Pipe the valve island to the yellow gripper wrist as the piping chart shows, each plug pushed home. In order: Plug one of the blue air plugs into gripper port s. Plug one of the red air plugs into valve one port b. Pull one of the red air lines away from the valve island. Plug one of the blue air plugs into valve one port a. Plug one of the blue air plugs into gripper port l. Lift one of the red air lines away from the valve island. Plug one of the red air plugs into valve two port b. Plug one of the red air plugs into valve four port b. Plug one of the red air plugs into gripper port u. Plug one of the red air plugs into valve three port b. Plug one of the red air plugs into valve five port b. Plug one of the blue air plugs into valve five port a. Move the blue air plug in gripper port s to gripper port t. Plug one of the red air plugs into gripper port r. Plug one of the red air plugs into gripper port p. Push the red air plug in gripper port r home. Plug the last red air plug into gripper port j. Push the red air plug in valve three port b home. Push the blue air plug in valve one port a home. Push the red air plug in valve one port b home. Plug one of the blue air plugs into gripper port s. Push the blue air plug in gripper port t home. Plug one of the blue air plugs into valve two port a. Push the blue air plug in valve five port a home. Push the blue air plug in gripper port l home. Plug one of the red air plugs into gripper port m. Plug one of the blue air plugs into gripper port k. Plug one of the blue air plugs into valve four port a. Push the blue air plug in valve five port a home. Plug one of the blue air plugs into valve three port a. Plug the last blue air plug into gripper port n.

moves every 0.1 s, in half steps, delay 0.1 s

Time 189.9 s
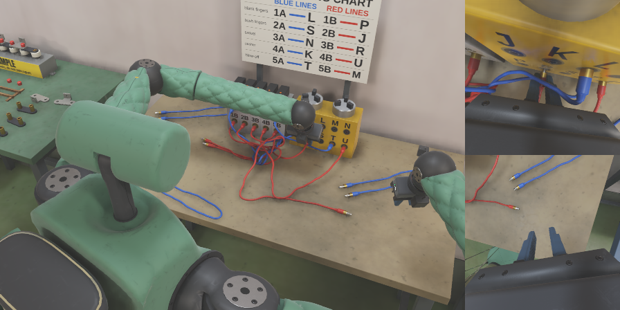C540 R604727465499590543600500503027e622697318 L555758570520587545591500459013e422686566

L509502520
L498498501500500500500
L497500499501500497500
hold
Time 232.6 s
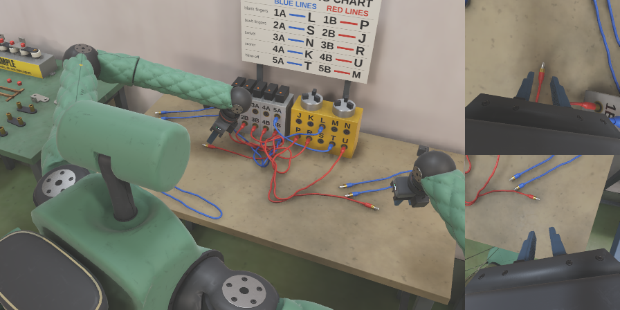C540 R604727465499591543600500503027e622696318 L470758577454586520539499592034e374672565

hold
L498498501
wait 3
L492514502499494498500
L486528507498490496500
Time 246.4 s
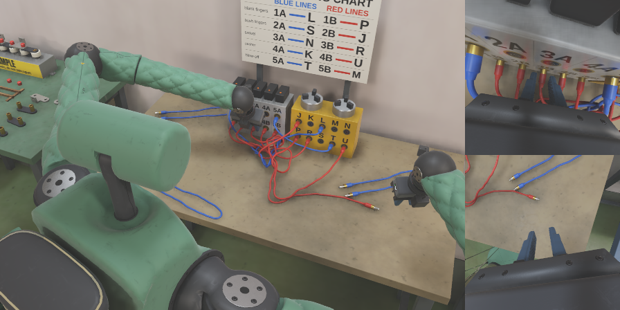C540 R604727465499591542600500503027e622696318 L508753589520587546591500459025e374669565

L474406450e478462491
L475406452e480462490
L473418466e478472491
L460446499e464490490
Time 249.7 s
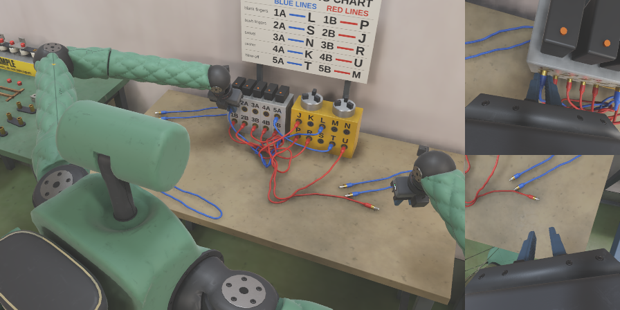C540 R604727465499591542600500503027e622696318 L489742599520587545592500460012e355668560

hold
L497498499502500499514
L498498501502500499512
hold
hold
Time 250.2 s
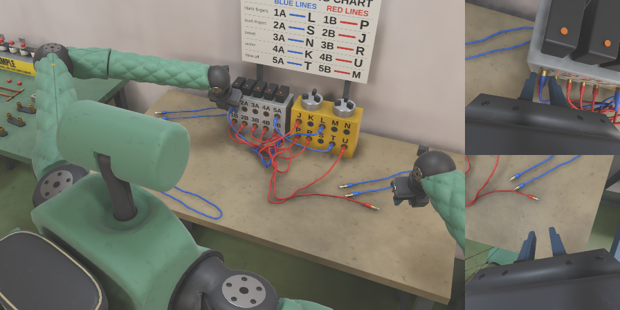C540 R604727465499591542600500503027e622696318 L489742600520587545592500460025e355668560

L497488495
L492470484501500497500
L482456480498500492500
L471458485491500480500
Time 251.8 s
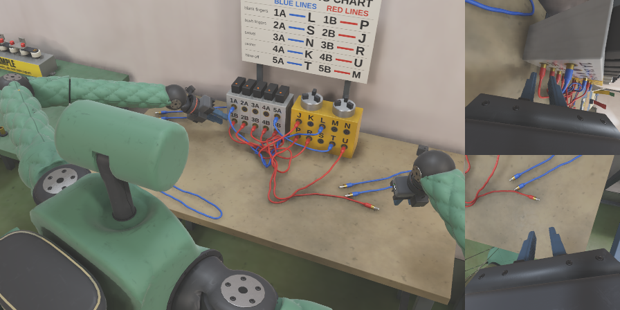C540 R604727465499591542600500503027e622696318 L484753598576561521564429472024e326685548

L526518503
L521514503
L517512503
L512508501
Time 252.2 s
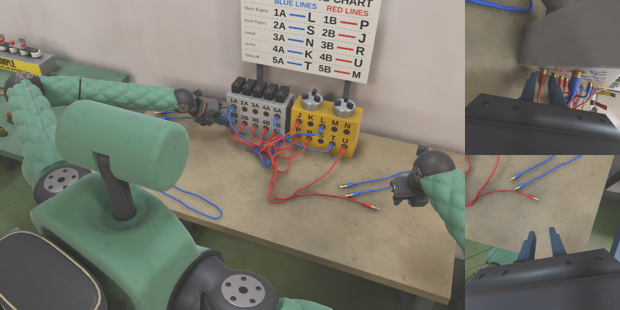C540 R604727465499591542600500503027e622696318 L489757599576561521564429471024e331686551

L504502500500500500476
hold
hold
hold
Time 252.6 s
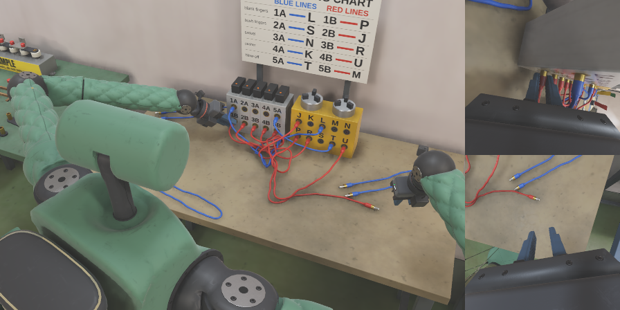C540 R604727465499591542600500503027e622696318 L490758599577561521564429472013e332687552

hold
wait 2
Re503502512 L500496500e515494508
L502496504
L503496505
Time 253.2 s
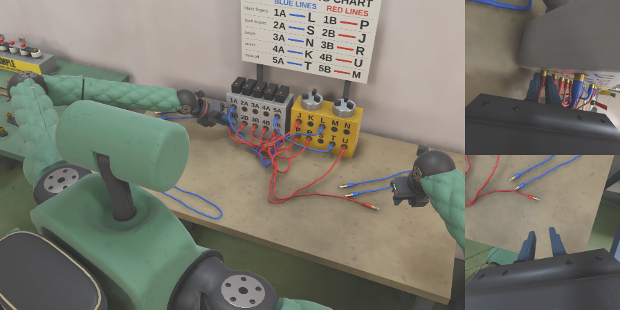C540 R604727465499591542600500503027e622695318 L490758599576561520564429472013e333686552

hold
L500496504
L498496501
hold
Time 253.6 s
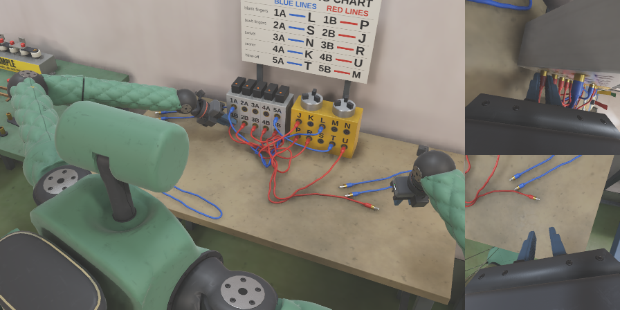C540 R604727465499591542600500503027e622695318 L490758599576561520564429471013e333686552

hold
hold
L502496504
L503496505
L504496509
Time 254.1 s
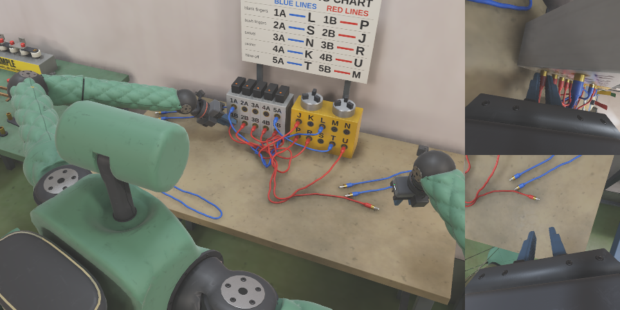C540 R604727465499591543600500503027e622695318 L490758599576561520564429472013e333686552

L502496510
L502496510
hold
L501496506
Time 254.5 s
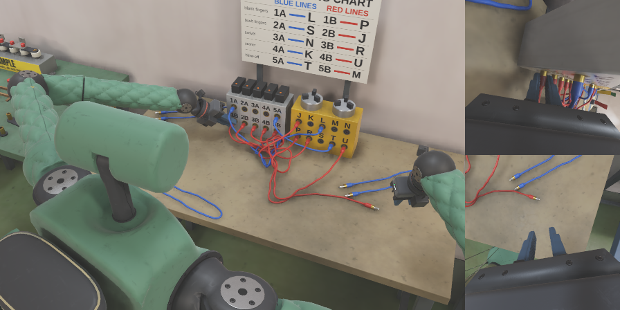C540 R604727465499591543600500503027e622695318 L490758599576562519564429471013e333686552

L500496504
hold
hold
L499496498500500500500
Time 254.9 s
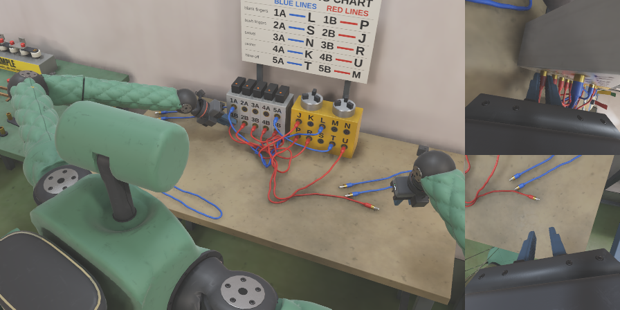C540 R604727465499591542600500503027e622695318 L490758599576561520564429472013e333686552

hold
hold
hold
L498496496
hold
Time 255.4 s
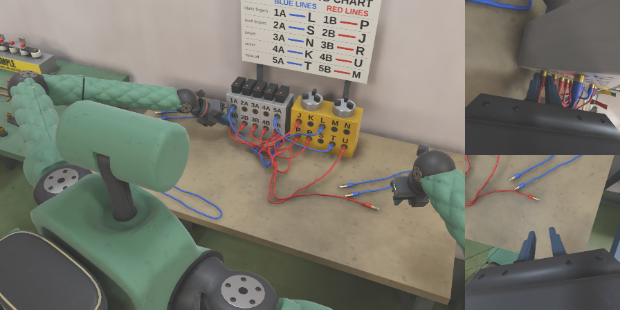C540 R604727465499591542600500503027e622695318 L490758599576562519564429472013e333686552

hold
hold
L498496496500500500515
hold
hold
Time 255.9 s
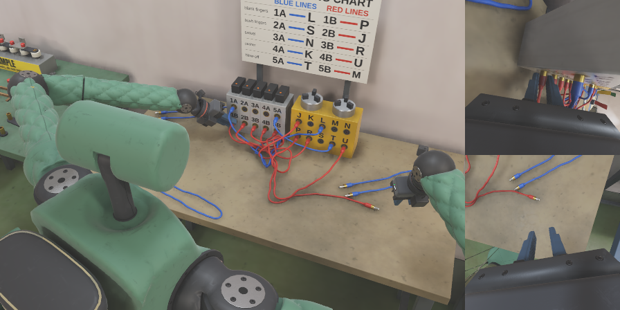C540 R604727465499591542600500503027e622695318 L490758599576562519564429472028e333686552

hold
R499498498500500500507
R485500505500498500500 L490488498502500499500
R458502515502494499500 L471474496502498499500
R424506531504490500500 L448456489502498499500
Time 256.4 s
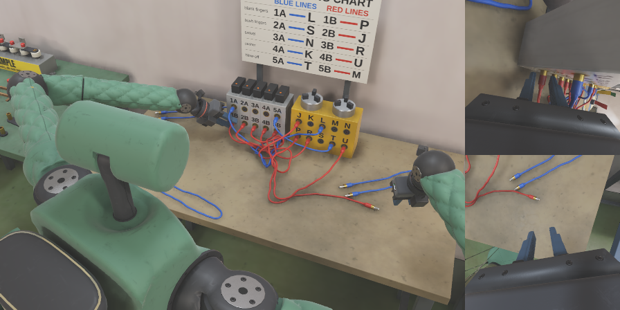C540 R602727466498591542600500504034e623696320 L489756599576561520564429471028e329686550

R396508542504486500500 L431442479
R378512551504482500500e519526588 L423438487502504504500
R369514555507480501500e516528601 L425444500504512509500
R368514558507480501500e514528610 L431456522509526518500
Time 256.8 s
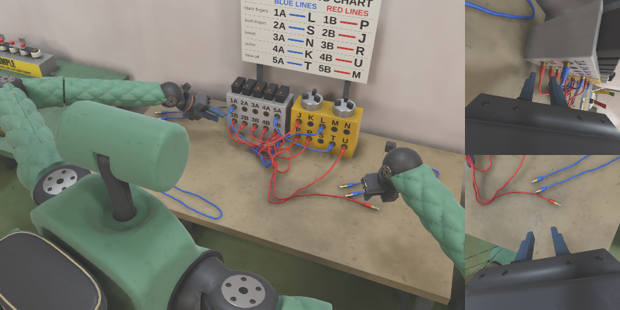C540 R579730475493589545599500515034e626701336 L474745597576562520565431469028e316685541

R370514557505482502500e510532619 L434468542513538527500
R366514559505480502500e505532628 L433466556517548532500
R366514554506480504500e499532624 L433468560520550533500
R365514552508480503500e489536631 L431466564524550533500
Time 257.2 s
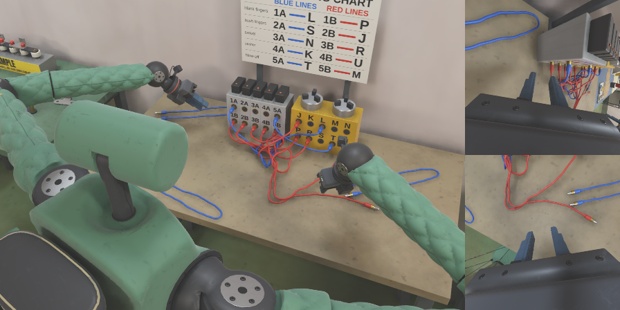C540 R548734489485587547595500530034e627706361 L458738608565576505563450441028e314683540

R365512552508482503500e481536637 L430466566528550531500
R366512554506482504500e474536638 L432466567531550528500
R366512554506480504500e466534640 L432466567534548526500
R368514553505480502500e460534636 L438468565533544522500
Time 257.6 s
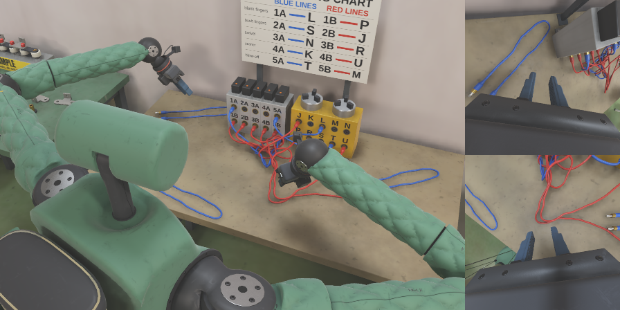C540 R523736500478585548591500541034e622713389 L445733620552586502547473416028e317681541

R365514552506480504500e452536633 L440470561531542519500
R368512553506482504500 L454474548527534514500
R369512551506482504500 L467482533519522509500
R365512552506480504500 L483484519513514505500
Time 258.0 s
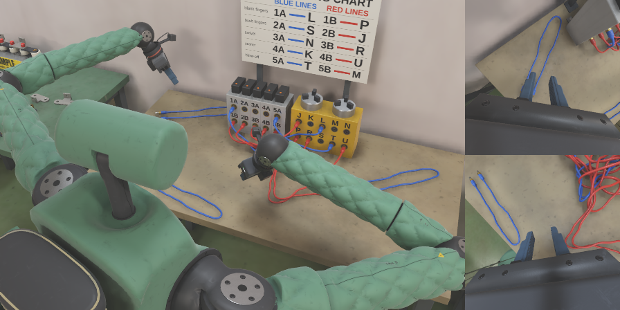C540 R495740512469582548584500554034e610720417 L434728632542590507524496403028e317679542

R370514552506480504500
R368514553506480504500e420526611 L499494498
R366512554506482504500e414518609
R370512552506482504500
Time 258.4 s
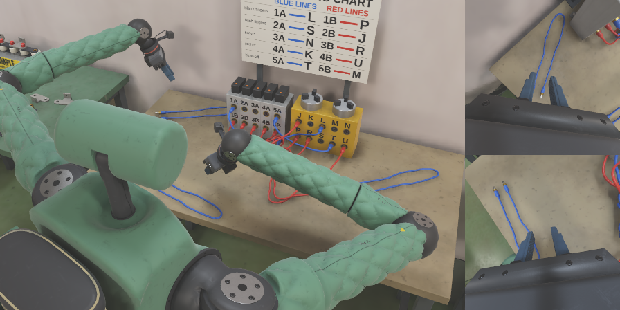C540 R467743523461580546576500565034e594724440 L432727634542591508520500402028e317679542

R366512554505480506500
R370512552504482505500
R369512551504482505500
R378516546504482505500
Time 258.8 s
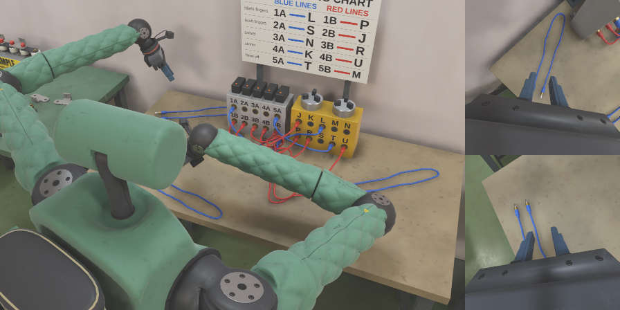C540 R435747536451577541565500576034e572728459 L432727634541591508520500402028e317679542

R402522540504486505500e418518552
R433532527504490505500
R468540513
R493536503
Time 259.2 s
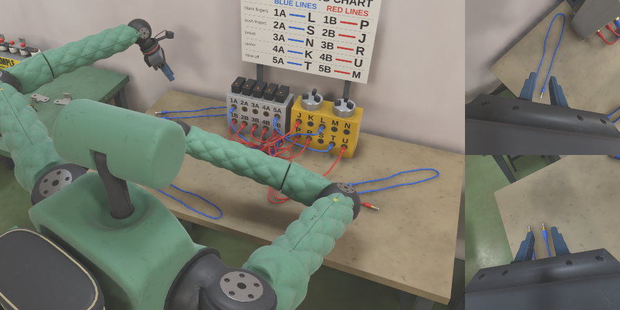C540 R420753542446575539559500581034e560733466 L432727634542591508520500402028e318679542

R501518497
R504504498
hold
hold
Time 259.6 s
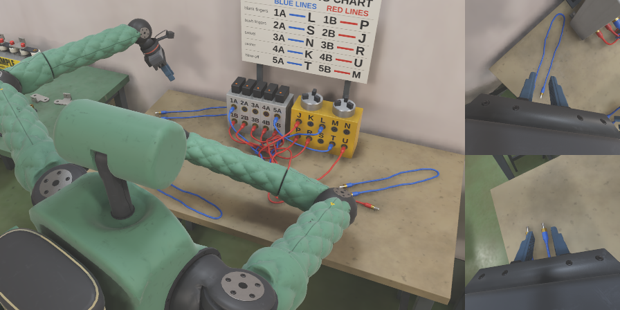C540 R419757543446575539559500581034e560734465 L432727634541591508520500402028e317679542

hold
hold
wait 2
R504498494 L504494494
hold
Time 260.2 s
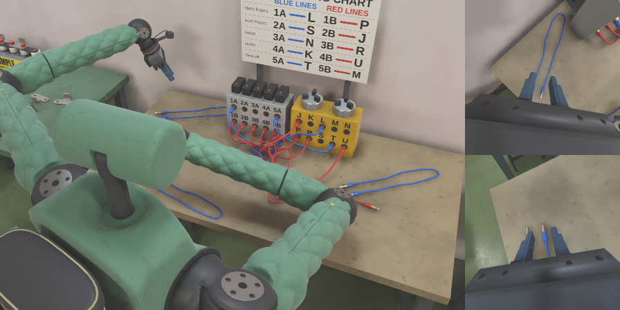C540 R420757543446575539559500581034e561734465 L432727634541591508520500402028e317679542

hold
R500496496
hold
R501496497
R499506498
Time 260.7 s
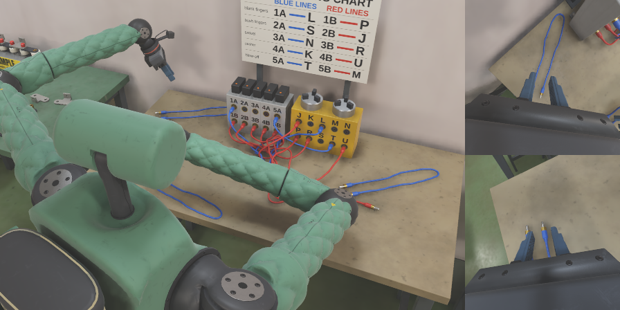C540 R420757542446575539559500581034e561735465 L433727634541591508520500402028e318679542

R494522501502498499500
R492528502
R494522501
R497516499
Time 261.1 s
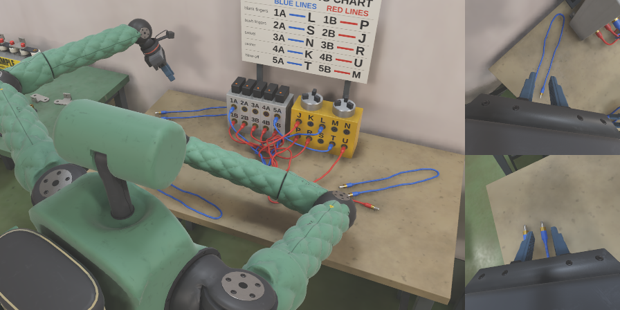C540 R419762543446575539558500581034e559737464 L433727634541591508520500402028e318679542

R499514498
R499514498
R499514498
R499512498
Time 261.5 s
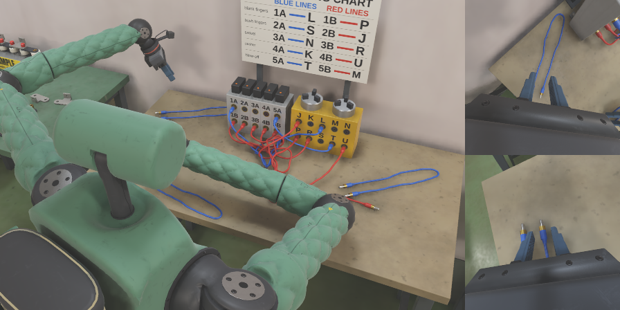C540 R419766543446575539558499581034e559739464 L433727634541591508520500402028e318679542

hold
R501500497
R501498497501500502466
hold
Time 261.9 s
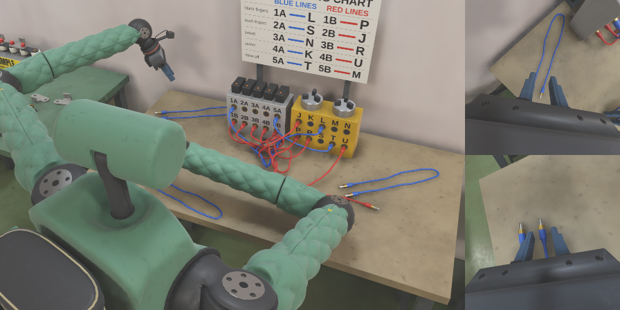C540 R419767543446574539558500581034e559740463 L433727634541591508520500402028e318679542

hold
hold
hold
hold
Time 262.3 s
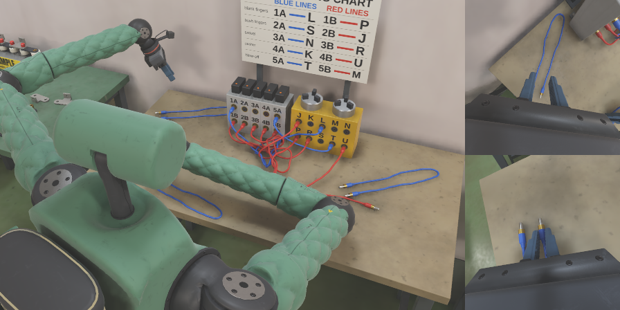C540 R419767543446574539558500581012e559740463 L433727634541591508520500402028e318679542

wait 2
R502472495
R508444494
R530418493500506500500e519454509
R555408494500514500500
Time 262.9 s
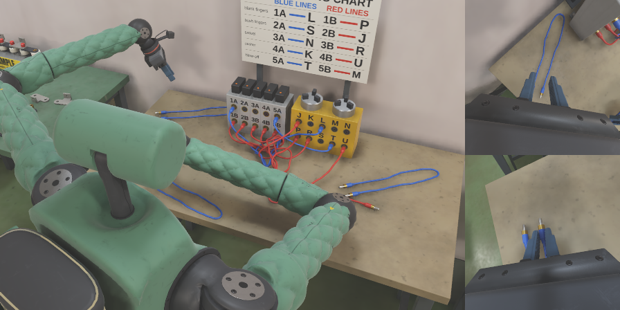C540 R421758543446574540559500581012e562735464 L433727634542591508520500402028e318679542

R583410498500524500500
R601422499500530500500
R615434501500532500500
R620448501500534500500
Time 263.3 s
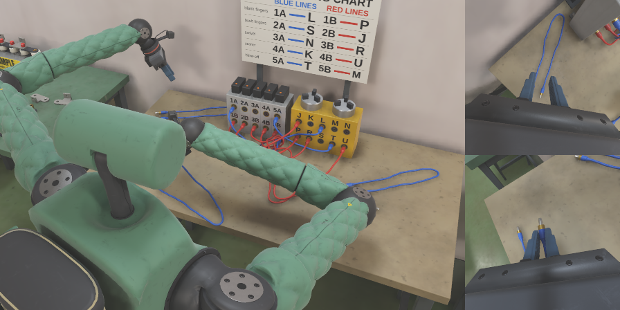C540 R441741543455574550574500567012e574727458 L433727634541591508520500402028e318679542

R624460501500536500500
R628472499499538498500e561488447
R632482500499540498500e560486445
R631490500500538500500
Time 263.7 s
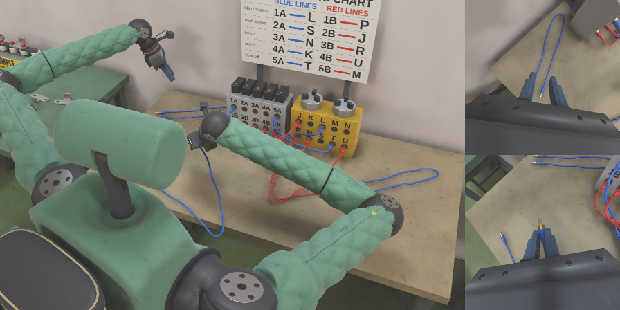C540 R468735544470574560589500545012e588724446 L433727634542591508520500402028e317679542

R632496500500538500500
R634496499500540500500
R632498498501538497500
R632498498501538497500e540500444
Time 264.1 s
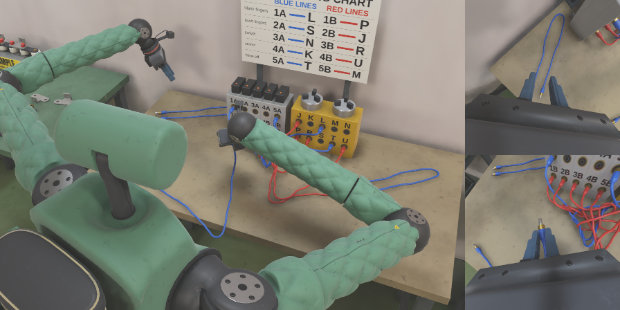C540 R500735544490574566599500515012e599725433 L433727634541591508520500402028e317679542

R633500497500540500500e538496445
R631504496500540500500
R631512496500538500500
R629520497499536498500
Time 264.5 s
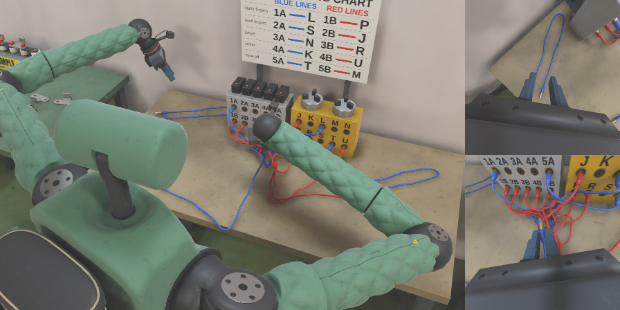C540 R524737544506574567600500490012e607724420 L433727634542591508520500402028e317679542

R626528496499536498500e521510455
R619534495500536500500e516512459
R605536497502532499500e510514469
R585534502502524499500
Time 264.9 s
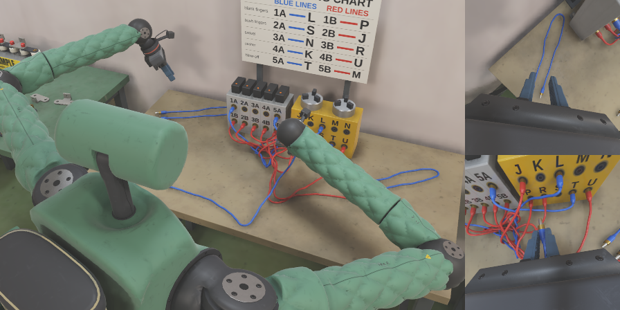C540 R549744544523574563594500466012e611727410 L433727634541591508520500402028e317679542

R559538517500514500500
R539542530500506500500
R526532541 L501496497
R523516544
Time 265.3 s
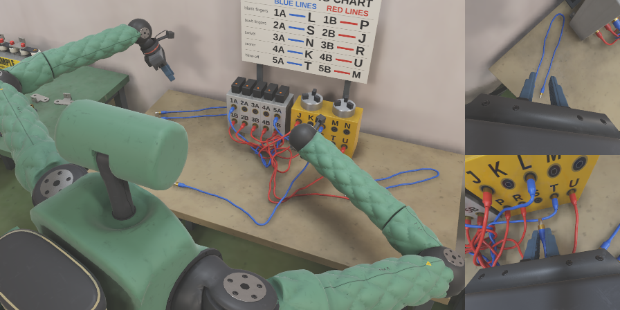C540 R559753550527574561592500460012e610730410 L433727634541591508520500402028e317679542

R521504545
R520502542e484496536
R513508527
R508516512
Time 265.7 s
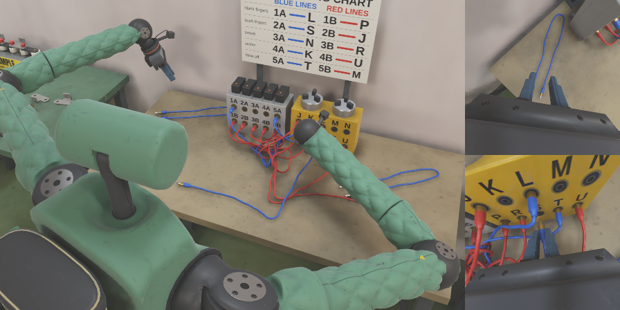C540 R563754559527574561592500460012e608729415 L433727634541591508520500402028e317679542

R503516501
hold
hold
hold
hold
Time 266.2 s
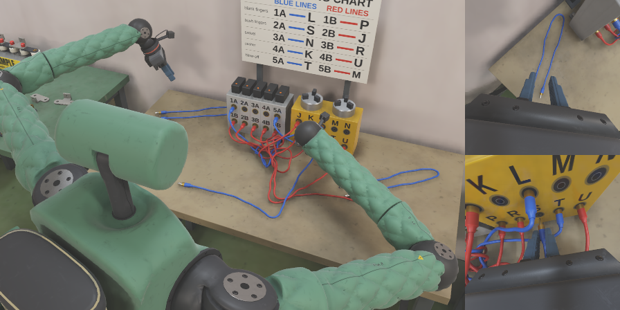C540 R563757560527574561592500460012e607731415 L433727634541591508520500402028e317679542

R501500502500502500500
R504500505
R506500508
R504498509
R504498509
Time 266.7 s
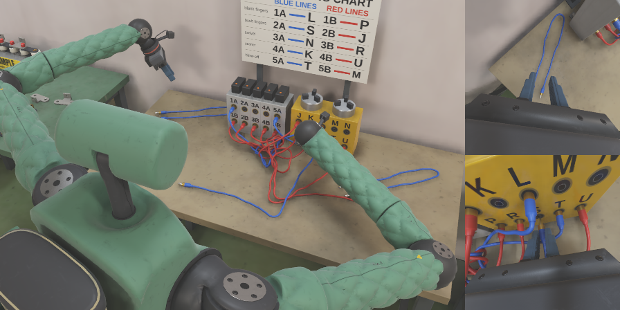C540 R564757561527574561591500459012e607731416 L433727634541591508520500402028e317679542

R505496506
R507496506500500500500
R507500510
R507500510
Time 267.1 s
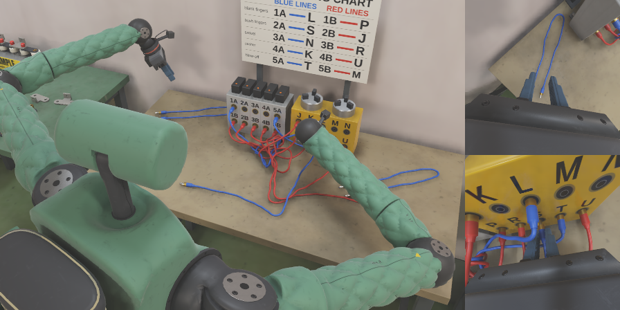C540 R564757563527574561591500459012e606731418 L433727634542591508520500402028e317679542

R507500510
R509500509
R510500511
R511500515
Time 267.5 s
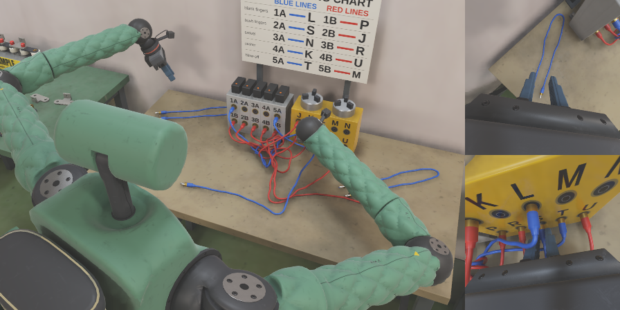C540 R565757565527575561591500459012e606731419 L433727634542591508520500402028e318679542

R509500515
R501498497500500500500
R501498497502500499500
hold
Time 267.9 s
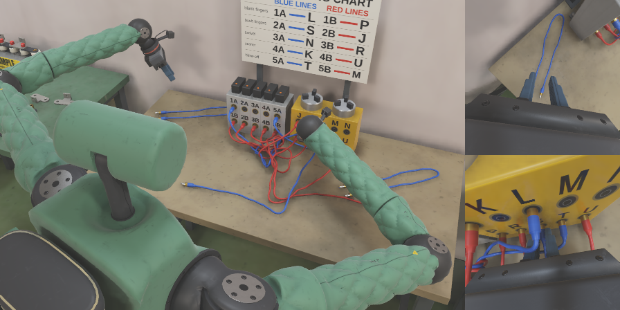C540 R565757565527575560591500459012e605731419 L433727634541591508520500402028e318679542

hold
hold
hold
R503500496
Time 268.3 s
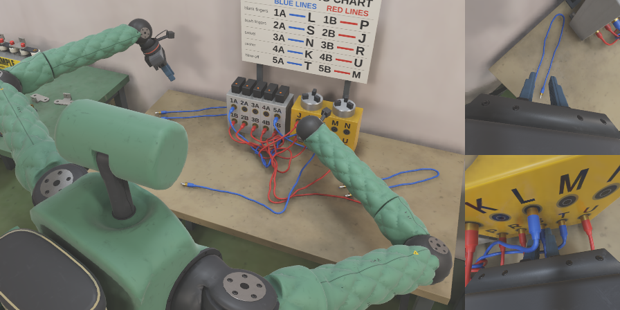C540 R565757565527575560591500459012e605731419 L433727634541591508520500402028e317679542

R502500495
hold
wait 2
R501500497500502500514
R502496495500502500512
